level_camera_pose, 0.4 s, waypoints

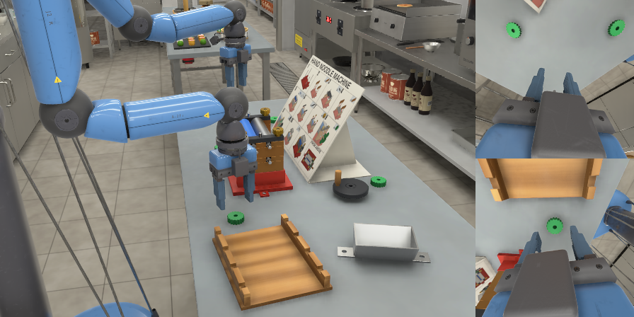R -26 542 943, 0 100 0, -90 0 -43, 60. L -19 442 1527, 0 100 0, -77 0 -64, 40. Base. Camera 600, -2 42 91, 100 4 0
R494635486500600500410500457060 L495610632500600500423500436040 B500500500

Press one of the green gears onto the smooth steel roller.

R494641486500600500410500456060
